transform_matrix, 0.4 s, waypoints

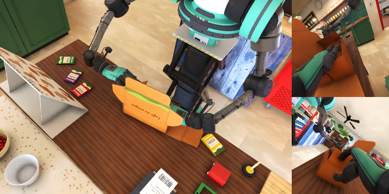R 429 -103 976, -10 66 -75, -12 74 67, 51, tips 15 13 124, 24 79 125, 7 80 125, -10 40 66, -21 39 59. L 393 82 890, -5 -44 -89, -24 88 -42, 29, tips 52 -105 74, 27 -144 96, 4 -153 102, -18 -145 97, -40 -125 83. Base. Camera 913 310 1750, -50 -34 -80, -63 78 6
right matrix: -0.987 -0.124 -0.105 0.429 -0.162 0.736 0.657 -0.103 -0.004 0.665 -0.747 0.976; gripper: 0.051; thumb: 0.015 0.013 0.124; index: 0.024 0.079 0.125; middle: 0.007 0.080 0.125; ring: -0.010 0.040 0.066; little: -0.021 0.039 0.059
left matrix: -0.970 -0.237 -0.051 0.393 -0.191 0.875 -0.445 0.082 0.150 -0.422 -0.894 0.890; gripper: 0.029; thumb: 0.052 -0.105 0.074; index: 0.027 -0.144 0.096; middle: 0.004 -0.153 0.102; ring: -0.018 -0.145 0.097; little: -0.040 -0.125 0.083
base: 0.000 0.000 0.000

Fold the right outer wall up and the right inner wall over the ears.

right matrix: -0.987 -0.141 -0.077 0.424 -0.161 0.857 0.490 -0.077 -0.004 0.496 -0.868 0.965; gripper: 0.018; thumb: 0.017 0.041 0.118; index: 0.023 0.065 0.123; middle: 0.006 0.067 0.122; ring: -0.010 0.040 0.063; little: -0.020 0.039 0.056
left matrix: -0.969 -0.240 -0.061 0.391 -0.186 0.869 -0.458 0.081 0.163 -0.432 -0.887 0.879; thumb: 0.053 -0.104 0.074; little: -0.041 -0.125 0.083
